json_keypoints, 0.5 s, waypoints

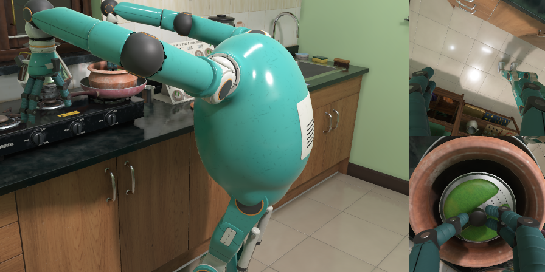R 622 -191 240, 0 0 -100, -51 86 0, 25, tips 0 -22 145, 12 21 146, -12 21 147. L 353 509 298, 0 0 -100, 0 -100 0, 126, tips 0 75 145, 12 -74 147, -12 -74 147. Base. Camera -427 1383 661, 35 -87 -36, -92 -38 3
{"right": {"points": [622.6, -190.7, 360.4, 633.5, -210.2, 240.4, 610.6, -171.5, 240.4], "thumb": [0.0, -21.5, 145.4], "index": [11.5, 20.7, 146.2], "middle": [-11.5, 20.5, 146.8]}, "left": {"points": [352.3, 508.8, 418.2, 352.7, 435.6, 298.3, 352.9, 581.7, 298.1], "thumb": [0.0, 75.1, 145.5], "index": [11.5, -74.1, 146.5], "middle": [-11.5, -74.1, 146.5]}, "base": [0.0, 0.0, 0.000]}

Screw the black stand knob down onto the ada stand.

{"right": {"points": [622.4, -190.6, 353.0, 630.2, -206.9, 233.0, 613.8, -174.5, 233.0], "thumb": [0.0, -14.0, 143.8], "index": [11.5, 16.0, 145.5], "middle": [-11.5, 15.3, 145.1]}, "left": {"points": [352.7, 508.6, 418.2, 352.7, 435.6, 298.2, 352.7, 581.7, 298.2]}, "base": [0.0, 0.4, 0.001]}
